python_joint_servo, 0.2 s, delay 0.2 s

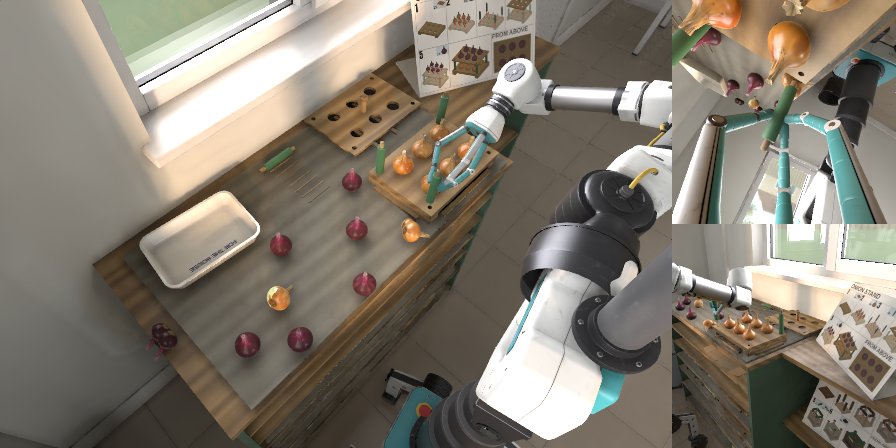R joints 97 111 -121 103 -38 72 -19, 310 -374 142, 16 82 -55, -98 19 0, 13, tips 0 -25 201, 6 3 201, -6 4 200. Torso joints 364. Base. Camera 136 308 969, 32 -46 -83, -83 -56 -1
arm.servo_j([1.693, 1.940, -2.109, 1.795, -0.656, 1.264, -0.327])
arm.gripper.move(0.013)
arm.move_thumb(0.000, -0.025, 0.201)
arm.move_index(0.006, 0.003, 0.201)
arm.move_middle(-0.006, 0.004, 0.200)
torso.move(0.364)
base.move(0.000, 0.000, 0.000)

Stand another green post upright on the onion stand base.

arm.servo_j([1.677, 1.933, -2.091, 1.788, -0.691, 1.262, -0.303])
arm.gripper.move(0.000)
arm.move_thumb(0.000, -0.008, 0.197)
arm.move_index(0.004, -0.007, 0.198)
arm.move_middle(-0.001, -0.009, 0.196)
